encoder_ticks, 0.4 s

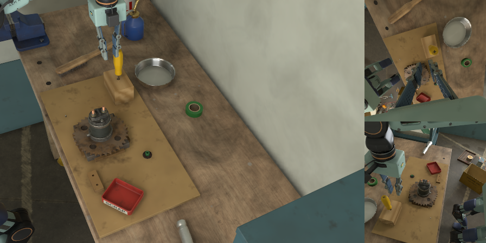R joints -29 33 -13 67 6 82 -73, 561 203 238, 0 -2 -100, 100 1 0, 24. Torso joints 356. Camera 225 -786 1125, 35 55 -76, 89 -46 8
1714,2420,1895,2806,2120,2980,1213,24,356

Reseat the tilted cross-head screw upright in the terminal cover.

1705,2301,1884,3027,2064,2905,1190,16,356
